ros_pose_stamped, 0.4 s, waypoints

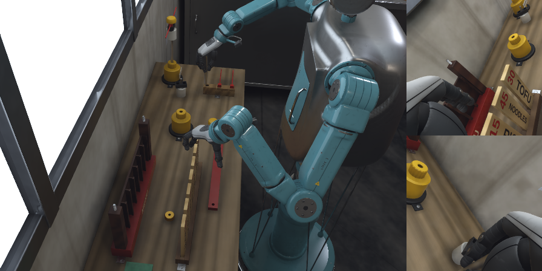R 446 -364 144, 0 0 -100, 94 34 0, 3, tips 15 36 124, 22 54 126, 4 54 125. L 398 230 229, 0 0 -100, -82 57 0, 96, tips 15 12 123, 21 -106 124, 4 -106 125. Base. Camera 349 1058 1065, 5 -74 -68, -99 -10 4
right_pose: {position: {x: 0.4456, y: -0.3636, z: 0.1438}, orientation: {x: 0.573, y: 0.820, z: -0.001, w: 0.000}}
right_gripper: {position: 0.0032}
right_thumb: {thumb_x: 0.0150, thumb_y: 0.0360, thumb_z: 0.1242}
right_index: {index_x: 0.0220, index_y: 0.0542, index_z: 0.1258}
right_middle: {middle_x: 0.0045, middle_y: 0.0542, middle_z: 0.1254}
left_pose: {position: {x: 0.3979, y: 0.2298, z: 0.2285}, orientation: {x: 0.463, y: -0.886, z: -0.001, w: 0.000}}
left_gripper: {position: 0.0960}
left_thumb: {thumb_x: 0.0152, thumb_y: 0.0120, thumb_z: 0.1231}
left_index: {index_x: 0.0212, index_y: -0.1057, index_z: 0.1242}
left_middle: {middle_x: 0.0041, middle_y: -0.1062, middle_z: 0.1253}
base: {forward: 0.0000, left: 0.0000, turn_left: 0.000}

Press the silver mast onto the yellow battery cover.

right_pose: {position: {x: 0.4893, y: -0.2138, z: 0.1948}, orientation: {x: 0.569, y: 0.822, z: 0.004, w: 0.004}}
right_gripper: {position: 0.0000}
right_thumb: {thumb_x: 0.0158, thumb_y: 0.0436, thumb_z: 0.1221}
right_index: {index_x: 0.0212, index_y: 0.0483, index_z: 0.1237}
right_middle: {middle_x: 0.0047, middle_y: 0.0509, middle_z: 0.1240}
left_pose: {position: {x: 0.3981, y: 0.2301, z: 0.2284}, orientation: {x: 0.463, y: -0.886, z: 0.000, w: 0.000}}
